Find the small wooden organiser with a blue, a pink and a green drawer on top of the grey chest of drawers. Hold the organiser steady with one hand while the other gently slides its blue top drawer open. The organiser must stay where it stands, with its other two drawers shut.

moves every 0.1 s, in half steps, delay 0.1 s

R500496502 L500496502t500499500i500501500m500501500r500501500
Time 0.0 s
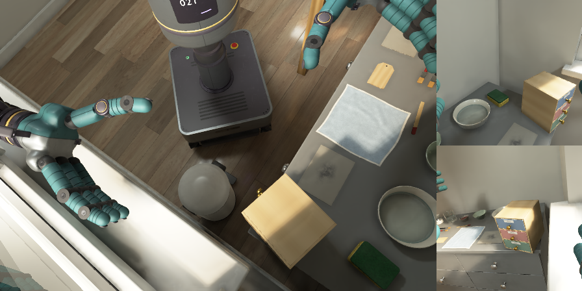C567 R429622290595506469469526409202t500381732i537616735m500616735r463616735e333518372 L554610333496507400400498504202t500620732i537383734m500383734r463383734e580495431

R502488504508502500500 L496496496502502498500t500494500i500506500m500506500r500506500
R506478506520504501500 L493496486504504496500t500488500i500512500m500512500r500512500
R512462511534508501500 L487496473510506492500t500489500i500512500m500512500r500512500
R517446513548512502500 L482498461514508491500t500490500i500511500m500511500r500511500
R521438515554516502500 L476498455517510489500t500493500i500511500m500511500r500511500
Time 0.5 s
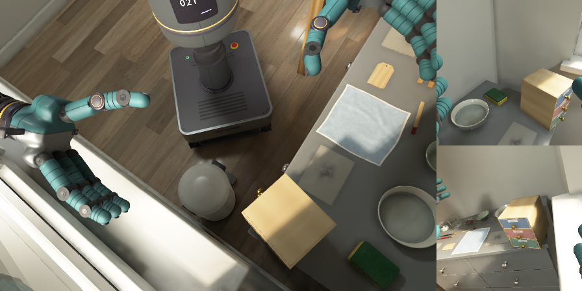C567 R431616292593515466463547420202t500381732i537616735m500616735r463616735e336505377 L551610327492513401400502509181t500607732i537398735m500398735r463398735e576490431

R523438515556518502500 L476498453519510487500t500494500i500510500m500510500r500510500
R523446513548516502500 L480498459519508489500t500494500i500504500m500504500r500504500
R518458509536512502500 L483496469514506491500t500493500i500503500m500503500r500503500
R510474506520508501500 L491498484510504494500t500500501i500502500m500502500r500502500
Lt500490502i500509501m500509501r500509501
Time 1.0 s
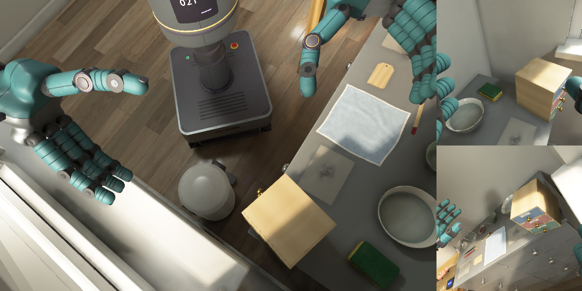C567 R436604294587531462452573450202t500381732i537616735m500616735r463616735e345484389 L546611317486526404402509517163t500598733i537407735m500407735r463407735e568481431

Lt500498499i500501500m500501500r500501500
Lt500493500i500503500m500503500r500503500
Lt500501498i500496499m500496499r500496499
L500496502
hold
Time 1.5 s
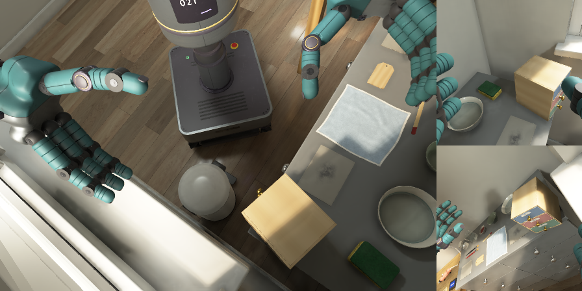C567 R436604294587531463453573450202t500381732i537616735m500616735r463616735e345484389 L546611317486527405402509517158t500595732i537408734m500408734r463408734e567481432

R502494504 L500494504
R502492504
L500494504
hold
hold
hold
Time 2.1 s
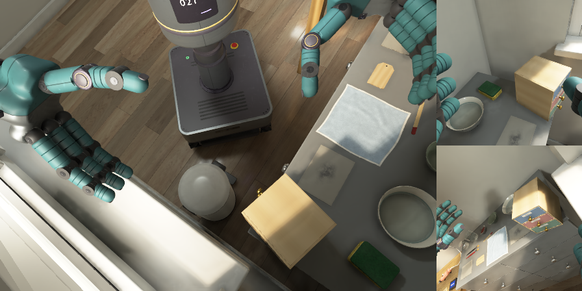C567 R436604294587531463453572450202t500381732i537616735m500616735r463616735e345484389 L546611317486527405402509517159t500595732i537408734m500408734r463408734e567480432

Ri500507497r500507497
Ri500520491r500520491
Ri500532484r500531484
Ri500539476r500539476
Ri500527482
Ri500516487r500517487
